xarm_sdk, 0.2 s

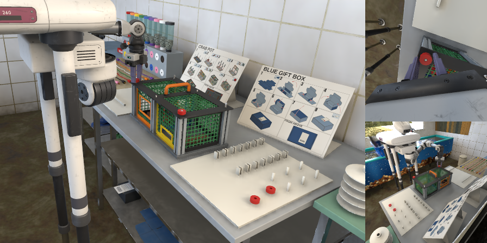R 517 270 989, 0 0 -100, 86 51 0, 35. Base. Camera -86 -980 1405, 52 75 -41, 83 -55 6
arm.set_servo_cartesian([516.9, 270.0, 989.0, -180.0, -0.1, 120.8])
arm.set_gripper_position(269)
base.move(0.0, 0.0, 0.0)

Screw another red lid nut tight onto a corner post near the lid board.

arm.set_servo_cartesian([516.9, 270.1, 989.0, -180.0, -0.1, 149.8])
arm.set_gripper_position(160)
